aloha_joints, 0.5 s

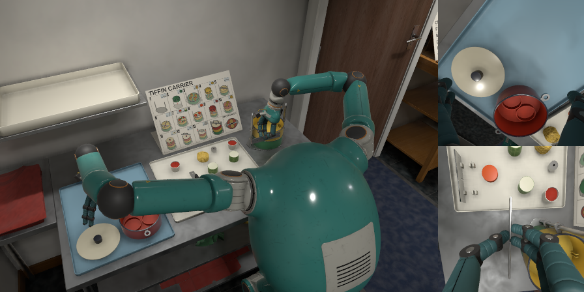R joints 108 68 -69 122 -81 79 -102, 427 -102 942, 5 19 -98, 100 1 6, 0, tips 0 -10 144, 12 7 145, -12 5 145. L joints 88 119 -82 96 -70 74 -49, 371 588 909, 1 -1 -100, 71 -70 1, 126, tips 0 96 131, 12 -95 133, -12 -95 133. Torso joints 409. Base. Camera -517 538 1844, 69 -31 -65, -42 -91 -1
[1.535, 2.077, -1.426, 1.674, -1.216, 1.290, -0.847, 1.00, 0.000, 0.096, 0.131, 0.012, -0.095, 0.133, -0.012, -0.095, 0.133, 1.887, 1.184, -1.208, 2.131, -1.410, 1.387, -1.774, 0.00, 0.000, -0.010, 0.144, 0.012, 0.007, 0.145, -0.012, 0.005, 0.145, 0.409, 0.000, 0.000, 0.000]

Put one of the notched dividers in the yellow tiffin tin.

[1.536, 2.078, -1.425, 1.674, -1.217, 1.291, -0.847, 1.00, 0.000, 0.095, 0.132, 0.012, -0.095, 0.133, -0.012, -0.095, 0.133, 1.840, 1.242, -1.176, 1.787, -1.368, 1.464, -2.182, 0.00, 0.000, -0.003, 0.141, 0.012, 0.005, 0.144, -0.012, -0.001, 0.143, 0.409, 0.000, 0.000, 0.000]
